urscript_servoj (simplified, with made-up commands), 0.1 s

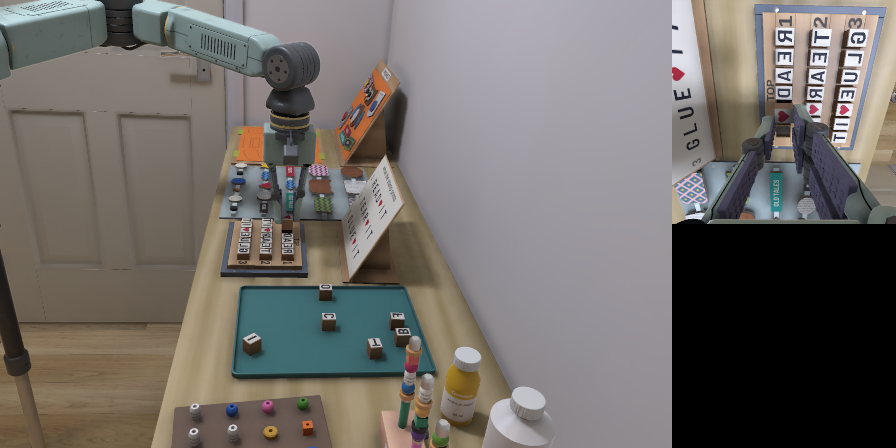R joints -90 95 95 106 86 83 52, 616 298 65, 0 0 -100, -92 -39 0, 18. Torso joints 609. Base. Camera 942 -554 493, -24 86 -44, 95 30 6
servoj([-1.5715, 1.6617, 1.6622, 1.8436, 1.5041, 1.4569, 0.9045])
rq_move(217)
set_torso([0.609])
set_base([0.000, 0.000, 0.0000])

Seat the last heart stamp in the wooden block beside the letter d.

servoj([-1.5706, 1.6619, 1.6636, 1.8419, 1.5056, 1.4574, 0.9129])
rq_move(234)
